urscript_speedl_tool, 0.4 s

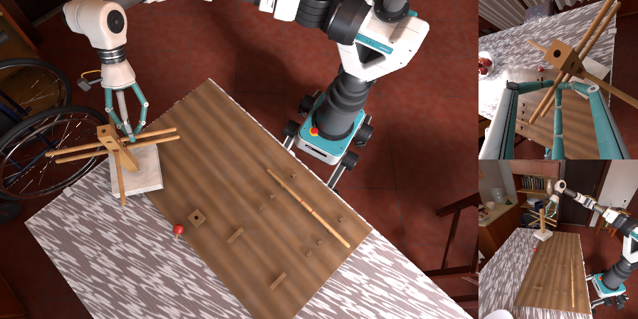R -282 830 397, 3 84 -54, -23 53 82, 5, tips 0 -17 199, 3 3 198, -5 3 198. Base. Camera 1083, 0 93 37, 100 0 0

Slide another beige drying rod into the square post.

speedl(in_tool([0.000, 0.000, 0.000, 0.00, 0.00, 0.00]), a=5)
rq_move(240)
set_thumb([0.000, -0.034, 0.008])
set_index([0.036, 0.028, 0.016])
set_middle([-0.033, 0.020, 0.013])
set_base([0.000, 0.000, 0.000])
